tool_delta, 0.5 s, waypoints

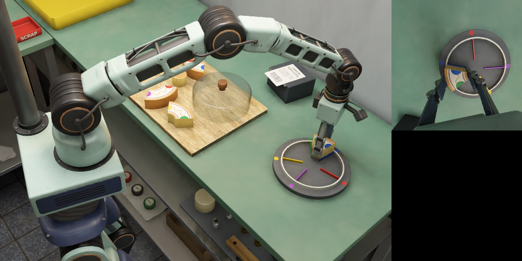R 383 994 937, 1 100 -1, -53 0 -85, 56. Base. Camera 1054, 1 71 70, 100 -1 0

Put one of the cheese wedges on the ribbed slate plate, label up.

R500500504500500500520 B500500500
